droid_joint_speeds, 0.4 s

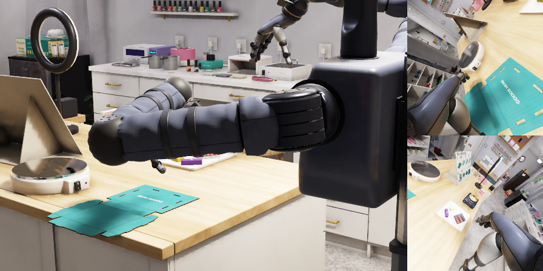R joints -2 118 22 108 106 -65 29, 480 -376 313, 0 0 -100, 100 0 0, 96, tips 15 -12 123, 21 106 124, 4 106 125, -13 107 122, -28 104 102. L joints 81 32 -80 110 44 -98 66, 554 118 96, 1 24 -97, -100 0 -1, 96, tips 15 36 106, 21 -130 107, 4 -130 108, -13 -131 104, -31 -125 83. Torso joints 672. Base. Camera -500 1237 538, 59 -78 -23, -80 -60 -2

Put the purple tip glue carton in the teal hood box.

[0.00, -0.01, 0.00, 0.00, 0.00, 0.00, 0.00, 0.00, 0.000, 0.000, 0.000, 0.000, 0.000, 0.000, 0.000, 0.000, 0.000, 0.000, 0.000, 0.000, 0.000, 0.000, 0.000, -0.21, -0.10, -0.32, -0.30, -0.38, 0.23, -0.02, 0.00, 0.000, 0.000, 0.000, 0.000, 0.000, 0.000, 0.000, 0.000, 0.000, 0.000, 0.000, 0.000, 0.000, 0.000, 0.000, 0.001, 0.000, 0.000, 0.000]
